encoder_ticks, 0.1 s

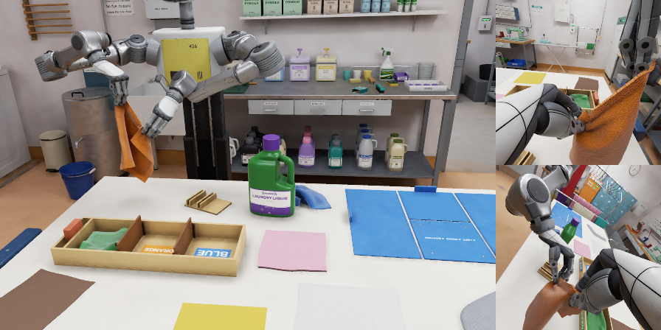R joints 65 59 -41 121 93 -73 3, 579 -119 393, 0 0 -100, 34 94 0, 0, tips 17 42 135, 18 57 136, 6 53 135, -11 51 131. L joints 82 46 -101 131 14 -69 157, 565 -41 280, 17 -62 -77, -97 -26 0, 0, tips 20 -57 132, 26 -74 136, 6 -73 134, -11 -70 131. Torso joints 893. Base. Camera 1935 547 746, -91 -14 -40, -14 99 -4
2789,2717,1579,3423,3101,1219,2087,0,17,42,135,18,57,136,6,53,135,-11,51,131,2986,2569,904,3540,2212,1268,3836,0,20,-57,132,26,-74,136,6,-73,134,-11,-70,131,893,0,0,2048

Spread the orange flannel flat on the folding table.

2792,2718,1581,3422,3105,1216,2087,0,20,68,125,21,40,130,6,48,132,-11,51,131,2979,2569,917,3542,2218,1262,3825,7,16,-42,133,25,-72,134,6,-77,134,-11,-76,131,891,0,0,2048
